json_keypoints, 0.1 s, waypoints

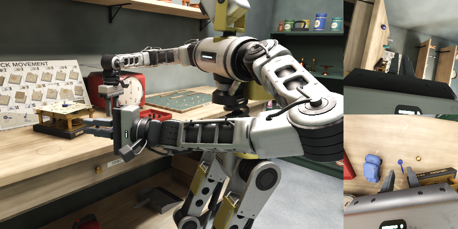R 406 -284 76, 0 -1 -100, 65 76 0, 34. L 485 170 171, 86 -50 0, 0 0 100, 12. Base. Camera 463 780 370, -28 -92 -27, -96 28 3
{"right": {"points": [405.9, -283.0, 196.4, 388.5, -304.0, 76.5, 423.6, -263.4, 76.3]}, "left": {"points": [381.2, 230.7, 170.9, 484.9, 170.2, 186.7, 484.9, 170.3, 154.4]}, "base": [0.0, 0.0, 0.000]}

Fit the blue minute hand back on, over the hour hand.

{"right": {"points": [402.4, -284.6, 160.6, 384.9, -304.8, 40.6, 419.3, -263.8, 40.6]}, "left": {"points": [381.4, 232.1, 170.7, 484.5, 170.6, 186.7, 484.5, 170.8, 154.4]}, "base": [-0.2, -0.2, 0.000]}
